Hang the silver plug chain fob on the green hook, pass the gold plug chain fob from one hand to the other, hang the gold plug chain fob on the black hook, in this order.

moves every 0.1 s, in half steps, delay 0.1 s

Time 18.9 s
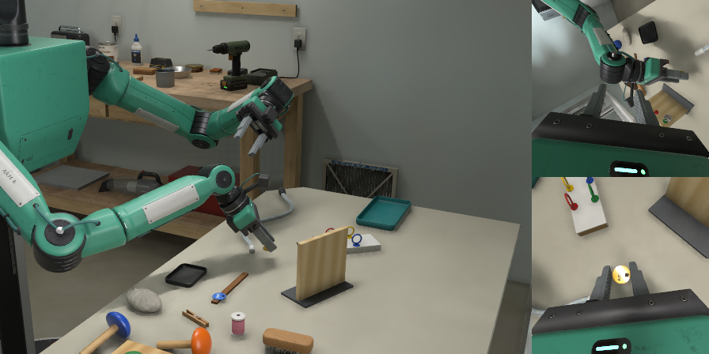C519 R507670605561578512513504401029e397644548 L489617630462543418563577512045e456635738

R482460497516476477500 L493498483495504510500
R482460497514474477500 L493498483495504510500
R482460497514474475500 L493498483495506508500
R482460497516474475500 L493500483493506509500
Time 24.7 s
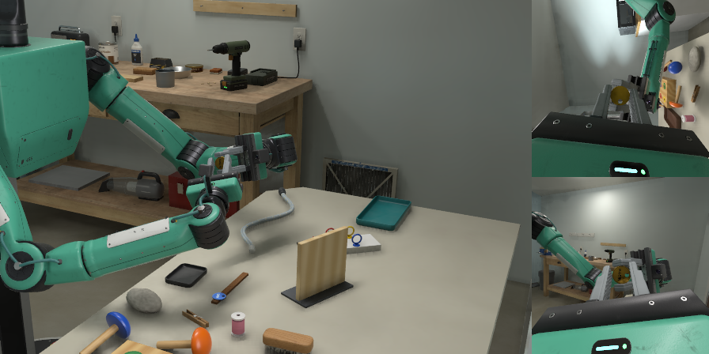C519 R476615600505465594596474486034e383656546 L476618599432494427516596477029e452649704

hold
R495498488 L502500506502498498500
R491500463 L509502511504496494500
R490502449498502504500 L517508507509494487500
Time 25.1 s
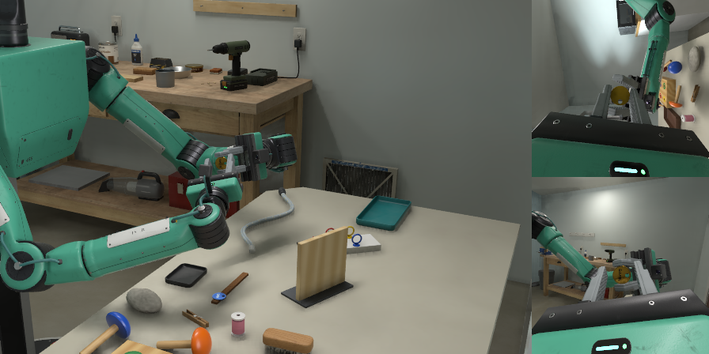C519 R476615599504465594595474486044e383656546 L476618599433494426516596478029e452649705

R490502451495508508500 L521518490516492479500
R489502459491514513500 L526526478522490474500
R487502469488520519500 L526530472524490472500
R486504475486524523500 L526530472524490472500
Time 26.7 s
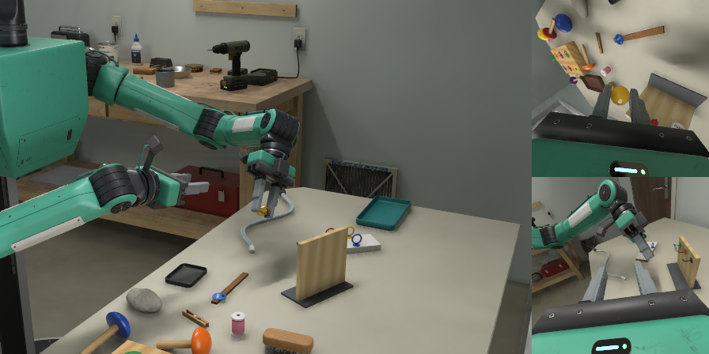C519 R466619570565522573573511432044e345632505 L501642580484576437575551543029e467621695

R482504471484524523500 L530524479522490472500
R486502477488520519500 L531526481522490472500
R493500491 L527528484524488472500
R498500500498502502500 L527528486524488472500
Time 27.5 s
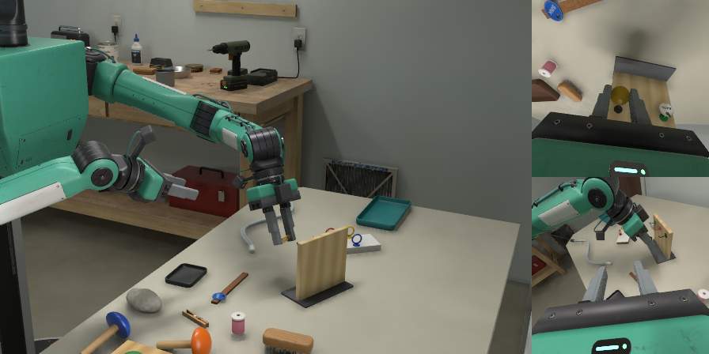C519 R463621564571541557557514419044e340620498 L514655572526590466577501564029e466612678

L498498504
hold
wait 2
R498498506
hold
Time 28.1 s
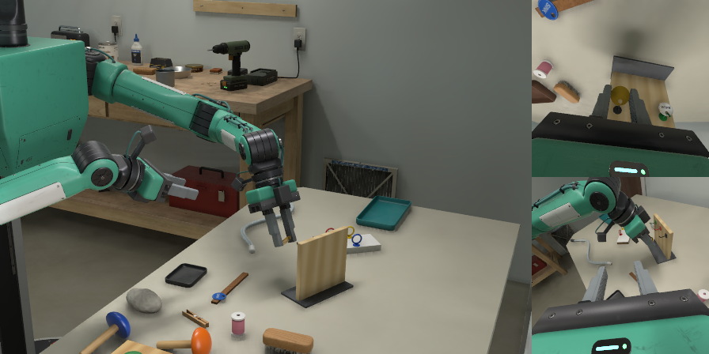C519 R463620564571541557557514419044e340620498 L514655572527591468576500565029e466612677

hold
hold
L509494491500502500500
L520492480
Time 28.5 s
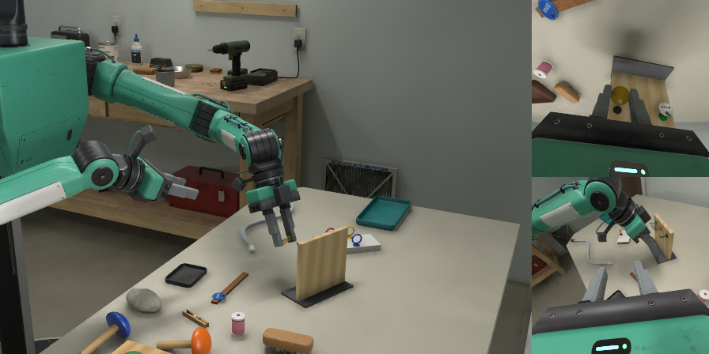C519 R463621564571541557557514419044e340620498 L514655572527590467576500565029e466612677

L518494478
L513500487
L509504493498500496500
R498496504 L506506498494500495500
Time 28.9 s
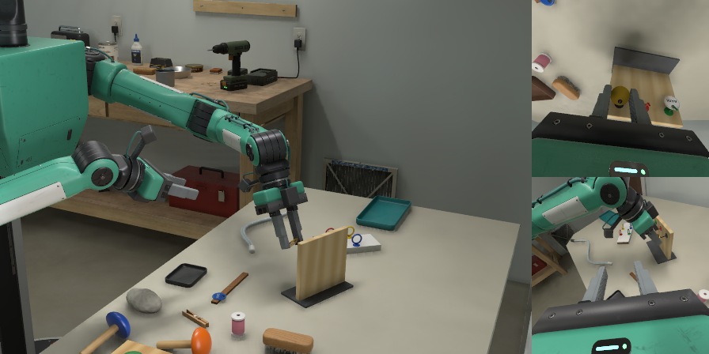C519 R463621564571541557557514419044e340620498 L518654568527591467577500564029e465610671

L502506498492500495500
L502506498494500495500
L504506496493500493500
L504506496491500493500
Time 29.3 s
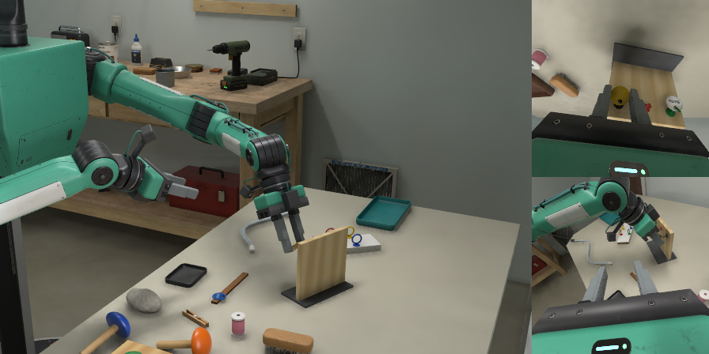C519 R463620564571541557557514419044e340620498 L519656566530588463577500564029e464612672

L506504498485500487500e502516524
L506502498476500482500
R498498504 L504500498472500478500
L504498496472500476500
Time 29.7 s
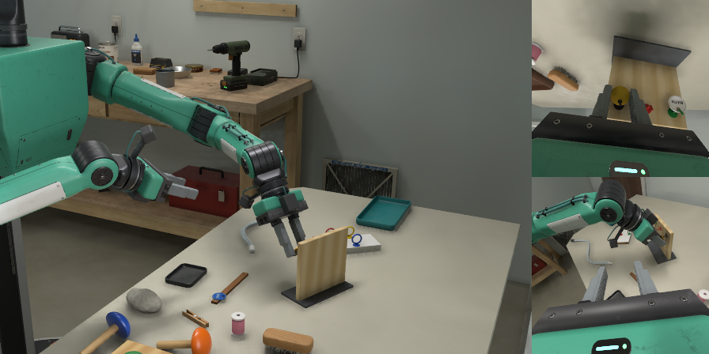C519 R463620564571541557557514419044e340620498 L521658565538580454577500564029e465616677

L504498496470500476500
L504498496472500478500
L502498500483500485500
hold
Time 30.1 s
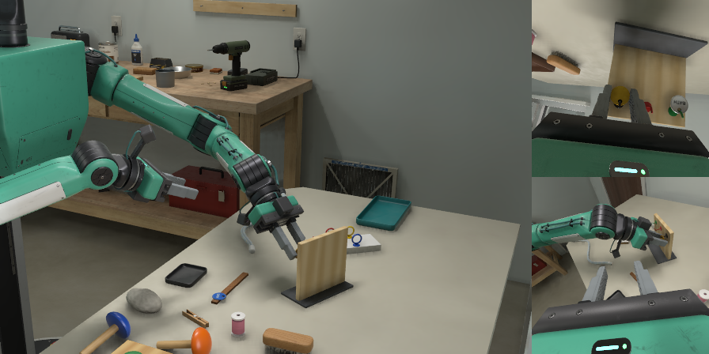C519 R463620564571541557557514419044e340620498 L522658564550562439577500564029e464624685

hold
hold
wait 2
L500496504
hold
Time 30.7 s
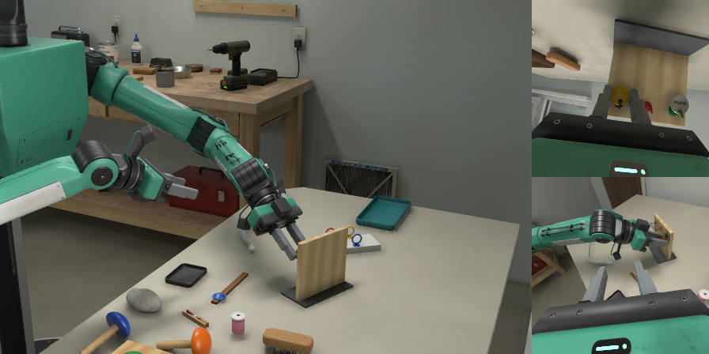C519 R463620564571541557557514419044e340620498 L522658563552559438577500564029e464626686

L498496504
hold
hold
L498498502500500500514
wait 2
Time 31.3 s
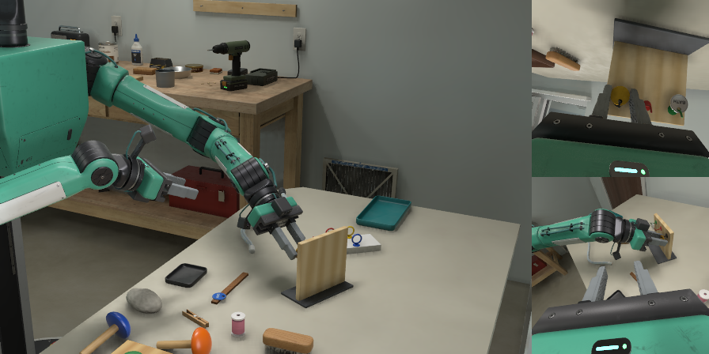C519 R463620564571541557557514419044e340620498 L522657564552559438577500564029e464626686

hold
L498496506
L489486517e505494518
L478474530
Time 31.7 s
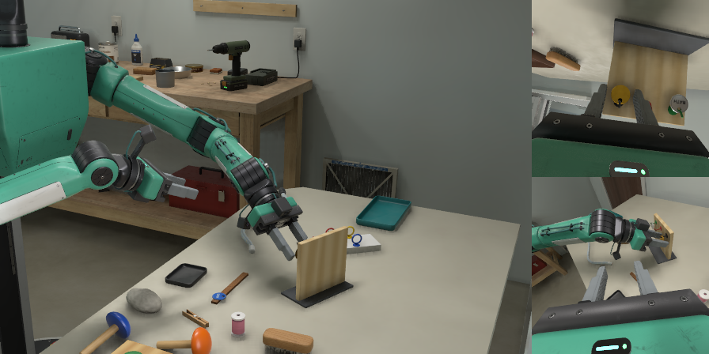C519 R463620564571541557557514419044e340620498 L522657564552559438577500564043e464626687

L473466534
L473468536
L469468541506500505500
L462466545513500511500
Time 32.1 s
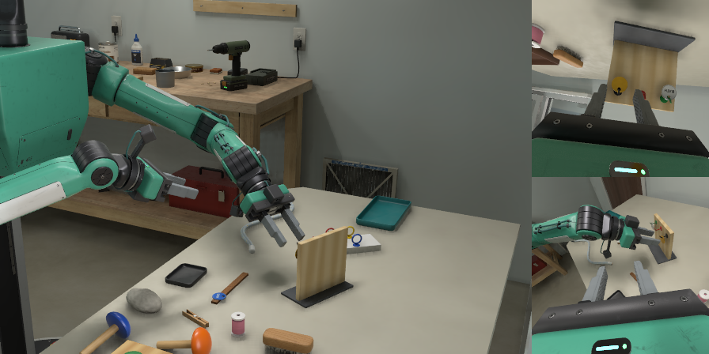C519 R463620564571541557557514419044e340620498 L517651570552559438577499564043e466625695

L454462550517502517500
L454466552520502518500e518458523
L471478534515500511500e511470511
L489492513
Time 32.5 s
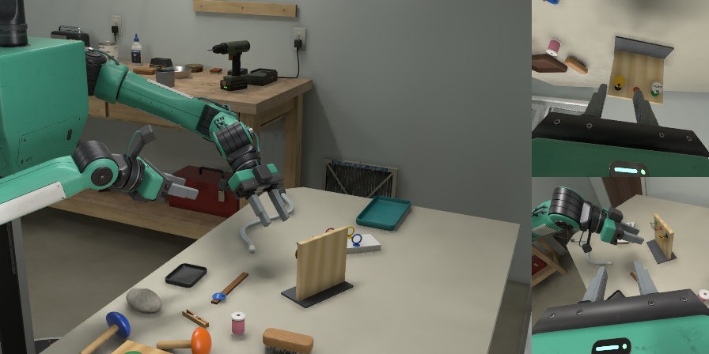C519 R463620564571541557557514419044e340620498 L508644580545571445577500564043e469618702

hold
hold
L498496502
hold
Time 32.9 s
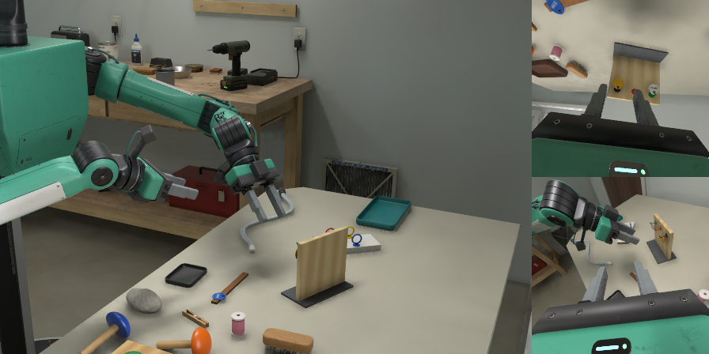C519 R463621564571541557557514419044e340620498 L507644582544573448577499564043e469617702

hold
L498496502
hold
hold
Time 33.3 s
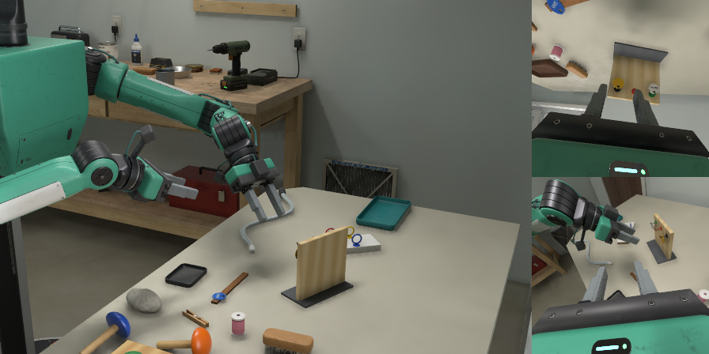C519 R463620564571541557557514419044e340620498 L507643582544573448577499564043e469617702

hold
hold
hold
hold
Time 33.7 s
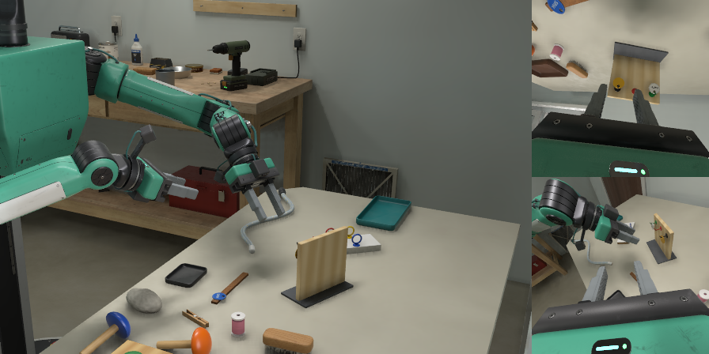C519 R463620564571541557557514419044e340620498 L507643582544573448577499564043e469617702

done
